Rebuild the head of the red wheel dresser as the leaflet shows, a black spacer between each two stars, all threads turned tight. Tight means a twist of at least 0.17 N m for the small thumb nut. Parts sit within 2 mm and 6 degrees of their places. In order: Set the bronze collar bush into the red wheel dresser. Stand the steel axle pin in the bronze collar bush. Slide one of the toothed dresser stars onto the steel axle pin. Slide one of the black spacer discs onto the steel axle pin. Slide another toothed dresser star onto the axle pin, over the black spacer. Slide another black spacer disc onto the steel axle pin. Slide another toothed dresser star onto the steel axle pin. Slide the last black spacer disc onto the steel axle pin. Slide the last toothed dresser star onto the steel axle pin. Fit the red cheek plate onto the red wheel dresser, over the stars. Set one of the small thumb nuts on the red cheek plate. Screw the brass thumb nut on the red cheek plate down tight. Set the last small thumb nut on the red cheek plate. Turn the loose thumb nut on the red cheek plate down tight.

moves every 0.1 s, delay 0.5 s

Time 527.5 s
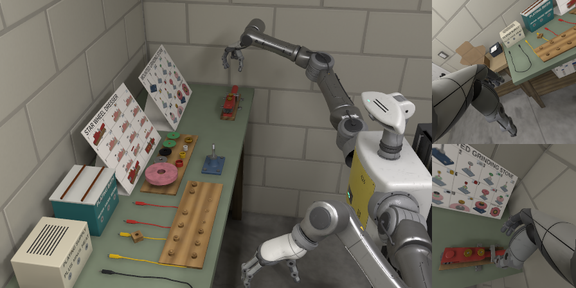C532 R521714763500600500422500563059t513513633i526589635m507589635r489544571e609687697 L535720446500600500600500502104t509510633i525388635m507387635r489387631e616715393

hold
hold
hold
hold
hold
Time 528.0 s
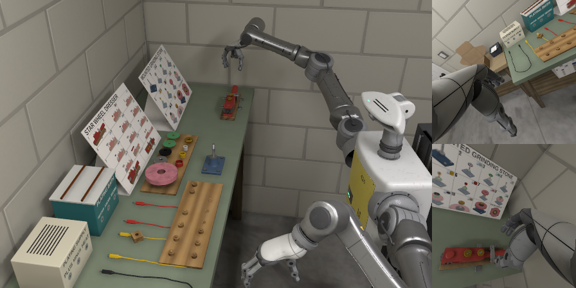C532 R521714763500600500422500563059t513513633i526589635m507589635r489544571e609687697 L535720446500600500600500502104t509510633i525388635m507387635r489387631e616715393

hold
hold
hold
hold
hold
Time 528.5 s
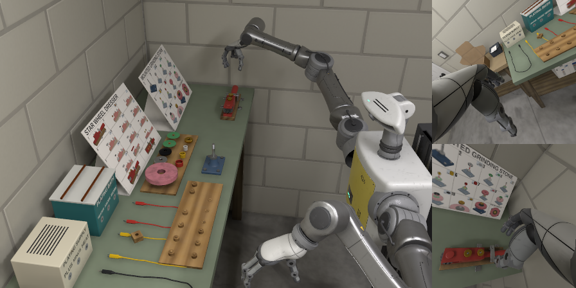C532 R521714763500600500422500563059t513513633i526589635m507589635r489544571e609687697 L535720446500600500600500502104t509510633i525388635m507387635r489387631e616715393

done
